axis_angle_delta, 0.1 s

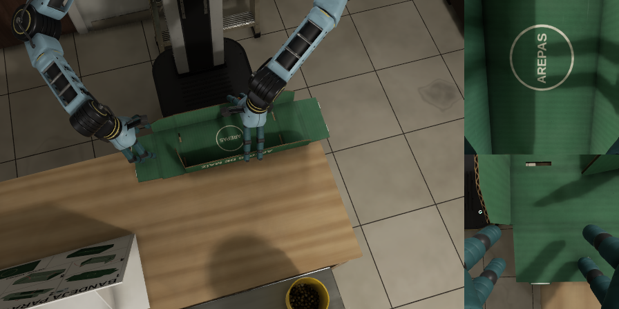R 480 -260 30, 1 41 -91, 100 -3 0, 76, tips 19 -46 131, 19 46 131, -19 46 131, -19 -46 131. L 520 13 48, 0 -25 -97, -100 2 -1, 112, tips 18 94 113, 19 -94 113, -19 -96 112, -19 97 110. Base. Camera 997 -147 1165, -34 9 -93, 26 96 0

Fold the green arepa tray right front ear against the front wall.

right position: -0.6 2.5 -0.1; rotation: 0.06 0.93 0.36 0.3; gripper: 7.6; thumb: 0.0 0.1 0.0; index: 0.0 0.0 0.0; middle: 0.0 0.0 0.0; ring: 0.0 0.1 0.0
left position: 0.0 0.0 -0.7; rotation: -0.94 0.35 -0.03 0.6; thumb: 0.0 0.0 0.0; index: 0.0 0.0 0.0; middle: 0.0 0.2 0.1; ring: 0.0 -0.4 0.4
base: 0.0 0.0 0.0
